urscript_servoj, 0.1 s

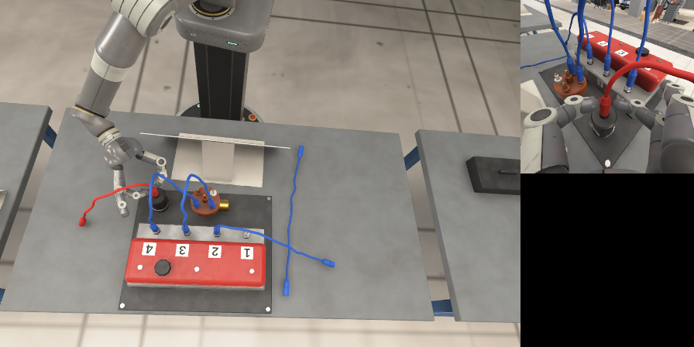R joints 3 63 -30 106 73 105 -102, 647 -37 144, 54 73 -42, 81 -58 2, 22, tips 0 -26 158, 30 97 176, 0 20 160, -30 96 176. Torso joints 898. Base. Camera 955 244 1055, -43 2 -90, -18 98 11
servoj([0.0548, 1.0937, -0.5284, 1.8512, 1.2752, 1.8245, -1.7743])
rq_move(218)
set_thumb([0.000, -0.026, 0.158])
set_index([0.030, 0.097, 0.176])
set_middle([0.000, 0.020, 0.160])
set_ring([-0.030, 0.096, 0.176])
set_torso([0.898])
set_base([0.000, 0.000, 0.0000])

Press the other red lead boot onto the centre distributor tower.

servoj([0.0667, 1.0933, -0.5291, 1.8512, 1.2614, 1.8290, -1.7798])
rq_move(190)
set_thumb([0.000, -0.032, 0.158])
set_index([0.030, 0.117, 0.163])
set_middle([0.000, 0.030, 0.160])
set_ring([-0.030, 0.120, 0.161])
set_base([0.000, 0.000, -0.0001])
